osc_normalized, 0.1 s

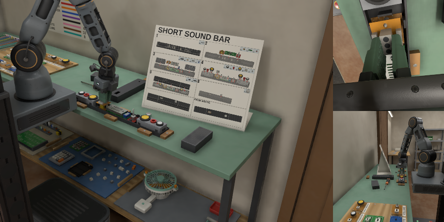R 275 -170 61, -1 17 -98, 100 3 0, 13. Base. Camera -635 -1152 695, 72 52 -46, 60 -80 4

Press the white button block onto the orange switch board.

[0.000, 0.000, -0.005, 0.000, 0.000, 0.000, 1.00, 0.000, 0.000, 0.000]
